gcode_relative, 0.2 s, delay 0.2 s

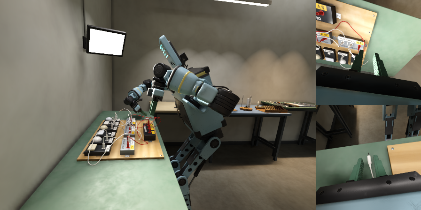R 362 -254 41, -76 -8 -65, -11 99 0, 27. L 367 418 244, 20 1 -98, -3 100 0, 27. Base. Camera 442 1168 443, -13 -97 -21, -99 13 5

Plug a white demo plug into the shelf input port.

T1 G91 G1 X-3.3 Y-0.3 Z-12.8
